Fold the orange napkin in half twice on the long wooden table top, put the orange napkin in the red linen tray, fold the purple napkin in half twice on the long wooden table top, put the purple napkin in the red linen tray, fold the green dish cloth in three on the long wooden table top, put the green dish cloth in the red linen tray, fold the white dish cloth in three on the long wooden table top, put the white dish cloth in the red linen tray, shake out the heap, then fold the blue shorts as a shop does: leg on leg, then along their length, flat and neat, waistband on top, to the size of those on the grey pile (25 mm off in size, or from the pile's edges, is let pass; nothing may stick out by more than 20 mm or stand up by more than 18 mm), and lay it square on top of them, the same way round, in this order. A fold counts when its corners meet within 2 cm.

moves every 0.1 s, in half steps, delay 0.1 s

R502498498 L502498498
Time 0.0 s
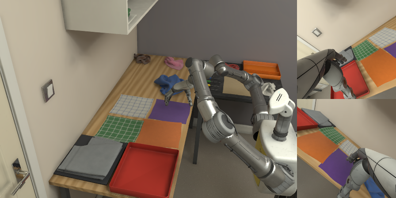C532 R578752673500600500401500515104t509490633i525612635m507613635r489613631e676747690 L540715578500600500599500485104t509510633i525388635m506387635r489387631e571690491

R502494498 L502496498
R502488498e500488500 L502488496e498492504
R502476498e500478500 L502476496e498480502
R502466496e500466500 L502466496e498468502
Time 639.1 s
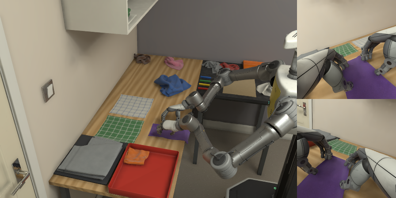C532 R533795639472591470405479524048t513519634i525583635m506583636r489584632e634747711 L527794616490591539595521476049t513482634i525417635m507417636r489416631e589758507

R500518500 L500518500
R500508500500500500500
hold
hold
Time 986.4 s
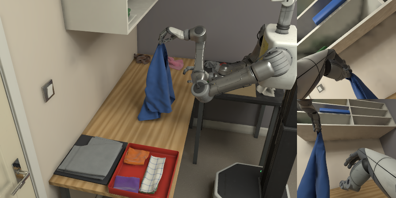C532 R564740697408533478461433563049t513518634i525583635m506583635r488583631e689739746 L518667673433572517570570482000t518454635i527444636m508446635r489449632e572706595

R494498472486514500500 L482474504500500502500t507454473
R494498472486514500500 L482476504t507454473
R494496474488512500500 L484478502t507454473
R494496478490510500500 L488480500502502502500t507454473
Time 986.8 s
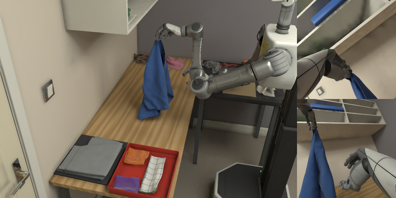C532 R562740692407532484467441574049t513518634i525583635m506583635r488583631e687746735 L514662675432572517569570482000t518454635i527444636m508446635r489449632e571702597

R496498482492508500500 L490484500t507454473
R500498488494506498500 L494488500t507454473
R502498494 L500492498500500502500t507454473
Lt507454473
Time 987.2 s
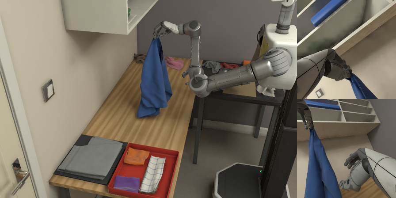C532 R561740689406532487471445578049t513518634i525583635m506583635r488583631e685748731 L511660676432571518569570482000t518454635i527444636m508446635r489449632e570700597

Lt507454473
L502498498t507454473
Lt507454473
Lt507454473
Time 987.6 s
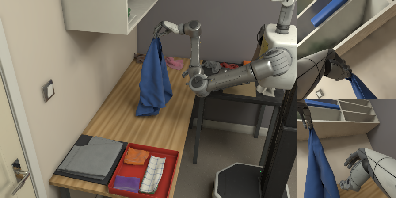C532 R561740689406532487471445578049t513518634i525583635m506583635r488583631e685748731 L511660676431571517568571482000t518454635i527444636m508446635r489449632e570700597

Lt507454473
Lt507454473
Lt507454473
Lt507454473
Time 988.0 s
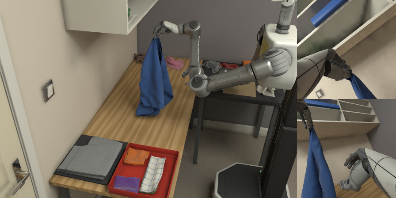C532 R561740689406532487471445578049t513518634i525583635m506583635r488583631e685748731 L511660676431571517568571482000t518454635i527444636m508446635r489449632e570700597

Lt507454473
Lt507454473
Lt507454473
Lt507454473
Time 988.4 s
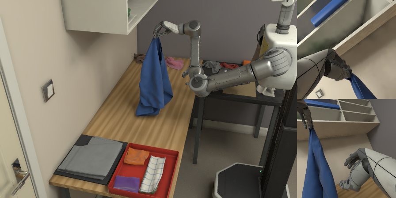C532 R561740689406532487471445578049t513518634i525583635m506583635r488583631e685748731 L511660676431571517568571482000t518454635i527444636m508446635r489449632e570700597

Lt507454473
Lt507454473
Lt507454473
Lt507454473
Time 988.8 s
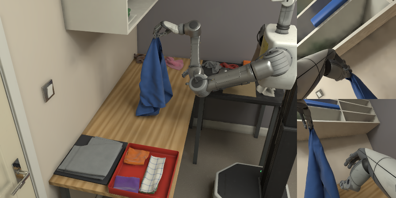C532 R561740689406532487471445578049t513518634i525583635m506583635r488583631e685748731 L511660676431571517568571482000t518454635i527444636m508446635r489449632e570700597

Lt507454473
Lt507454473
Lt507454473
Lt507454473
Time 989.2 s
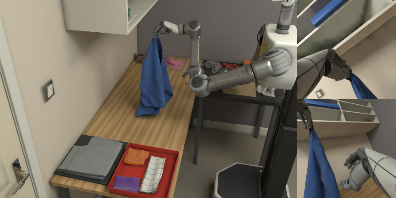C532 R561740689406532487471445578049t513518634i525583635m506583635r488583631e685748731 L511660676431571517568571482000t518454635i527444636m508446635r489449632e570700597

Lt507454473
Lt507454473
Lt507454473
Lt507454473
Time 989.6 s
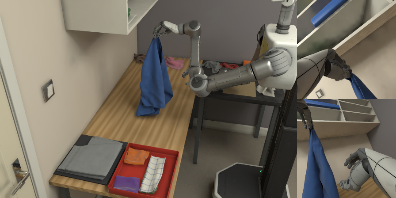C532 R561740689406532487471445578049t513518634i525583635m506583635r488583631e685748731 L511660676431571517568571482000t518454635i527444636m508446635r489449632e570700597

Lt507454473
Lt507454473
Lt507454473
Lt507454473
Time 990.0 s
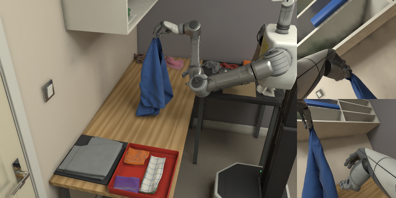C532 R561740689406532487471445578049t513518634i525583635m506583635r488583631e685748731 L511660676431571517568571482000t518454635i527444636m508446635r489449632e570700597

Lt507454473
Lt507454473
Lt507454473
R500500496498502502500t499497500i500504500m500504500r500504500 Lt507454473
R498502494496502502500t499493500i500507500m500507500r500508500 Lt507454473
R496504492492504500500t498490500i500510500m500510500r500510500 Lt507454473
R494506490488506500500t499491500i500508500m500509500r500509500 Lt507454473
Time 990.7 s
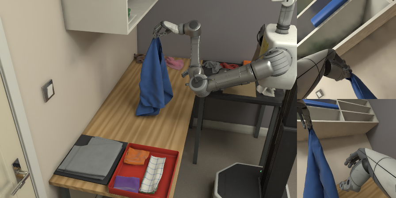C532 R561740689406531488473448581062t512512634i525590635m506590635r488591632e685749728 L511660676431571517568571482000t518454635i527444636m508446635r489449632e570700597

R492508488484508500500 Lt507454473
R490510488482510500500i500502500 Lt507454473
R488510486482512500500 Lt507454473
R488510486482512500500 Lt507454473
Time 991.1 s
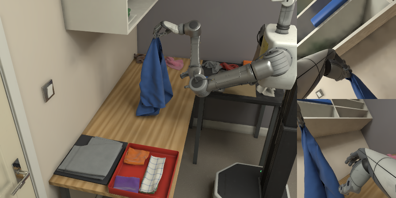C532 R558743687405529490478458588072t511507634i525595635m506595635r488596632e683752720 L511660676431571517568571482000t518454635i527444636m508446635r489449632e570700597

R488512486482512500500 Lt507454473
R488512486482510502500 Lt507454473
R488512486482510500500 L504496498t507454473
R488510486482510500500e474504468 Lt507454473
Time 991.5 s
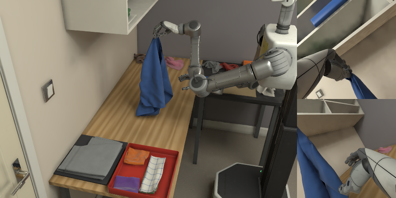C532 R555746684404527494486471595073t511507634i525595635m506596635r488596632e680755710 L511660676431571517568571482000t518454635i527444636m508446635r489449632e570700597

R488510486480512500500e464500484 Lt507454473
R488510486480512500500e456496494 Lt507454473
R488510488482510500500e458496496 Lt507454473
R490508488484508500500e464498492 Lt507454473
